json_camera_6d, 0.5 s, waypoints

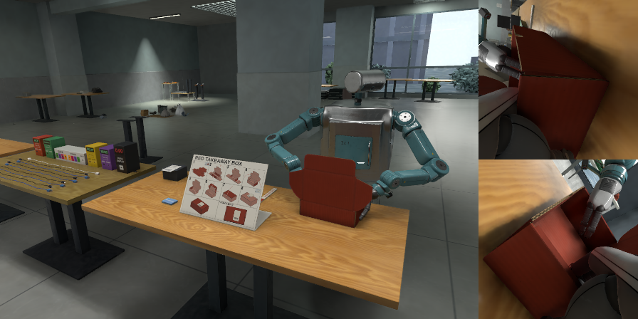R 340 228 1549, -10 99 11, 82 15 -55, 23, tips 15 29 124, 21 67 125, 4 67 125. L 542 262 1419, -29 92 -26, 86 13 -49, 4, tips 14 -38 124, 21 -56 124, 4 -58 125. Base. Camera 1451, -3 -96 -29
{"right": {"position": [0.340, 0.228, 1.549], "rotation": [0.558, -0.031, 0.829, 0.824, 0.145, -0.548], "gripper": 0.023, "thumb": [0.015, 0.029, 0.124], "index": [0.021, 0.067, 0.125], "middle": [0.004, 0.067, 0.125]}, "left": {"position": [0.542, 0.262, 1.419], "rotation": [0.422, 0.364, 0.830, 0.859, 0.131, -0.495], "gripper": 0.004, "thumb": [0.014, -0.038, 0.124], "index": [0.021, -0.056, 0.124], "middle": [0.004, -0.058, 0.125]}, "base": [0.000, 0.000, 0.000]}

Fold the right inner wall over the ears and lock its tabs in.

{"right": {"position": [0.335, 0.227, 1.551], "rotation": [0.550, 0.049, 0.834, 0.823, 0.142, -0.551], "gripper": 0.000, "thumb": [0.017, 0.052, 0.116], "index": [0.020, 0.052, 0.121], "middle": [0.005, 0.057, 0.122]}, "left": {"position": [0.541, 0.265, 1.421], "rotation": [0.430, 0.353, 0.831, 0.857, 0.131, -0.499], "gripper": 0.000, "thumb": [0.018, -0.054, 0.119], "index": [0.021, -0.047, 0.120], "middle": [0.004, -0.054, 0.124]}, "base": [0.000, 0.000, 0.000]}
